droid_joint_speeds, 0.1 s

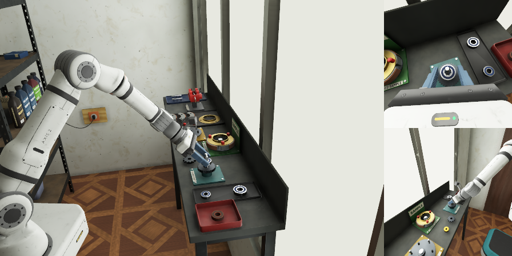R joints -53 38 100 -73 36 -66, 547 436 76, 70 -1 -72, -2 -100 0, 48. Torso joints 504. Camera 635 -608 700, -11 90 -43, 99 10 -5

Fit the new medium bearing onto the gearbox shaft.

[0.00, 0.00, -0.01, 0.02, 0.00, -0.02, 0.93, 0.000]
